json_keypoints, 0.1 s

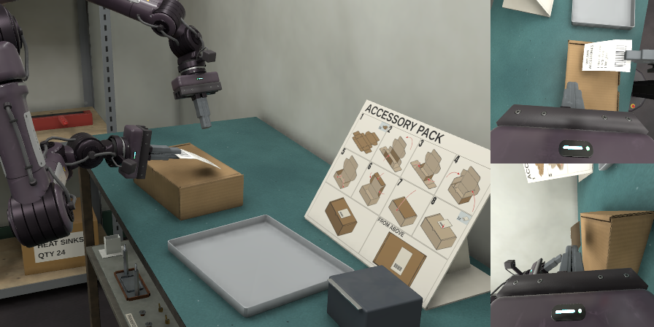R 493 -68 141, 98 -5 -19, -19 0 -98, 0. L 622 14 170, -1 -47 -88, -100 2 0, 0. Base. Camera -168 -1370 660, 51 78 -35, 84 -54 1
{"right": {"points": [375.5, -62.2, 164.8, 495.0, -67.7, 151.3, 491.1, -67.7, 131.6]}, "left": {"points": [623.2, 70.8, 275.8, 612.2, 14.5, 169.9, 632.2, 14.1, 169.9]}, "base": [0.0, 0.0, 0.000]}

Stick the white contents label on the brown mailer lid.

{"right": {"points": [386.1, -13.0, 159.5, 505.6, -16.4, 144.8, 501.4, -16.3, 124.8]}, "left": {"points": [623.6, 71.0, 275.8, 612.4, 14.8, 169.9, 632.4, 14.4, 169.9]}, "base": [0.1, -0.1, 0.000]}
